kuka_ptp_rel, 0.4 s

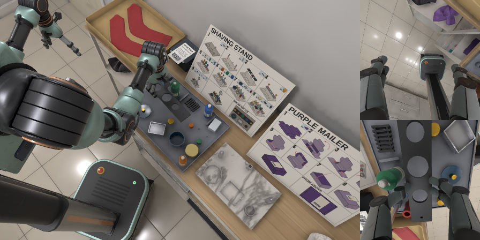R joints 14 -4 76 -7 -93 -147, 482 -220 100, -5 -6 -100, -85 53 1, 37, tips 0 -27 145, 12 26 147, -12 27 146. L joints 14 -1 92 -1 -106 90, 491 232 189, 0 0 -100, 0 -100 0, 126, tips 0 75 145, 12 -74 147, -12 -74 147. Torso joints 918. Base. Camera -28 -490 1032, 39 14 -91, 33 -94 0

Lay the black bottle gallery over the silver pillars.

R: PTP_REL {A1 -4.81, A2 11.57, A3 15.57, A4 13.55, A5 -11.04, A6 22.91}
R: GRIP(21.6)
L: PTP_REL {A1 -0.03, A2 0.04, A3 0.04, A4 0.05, A5 -0.01, A6 0.00}
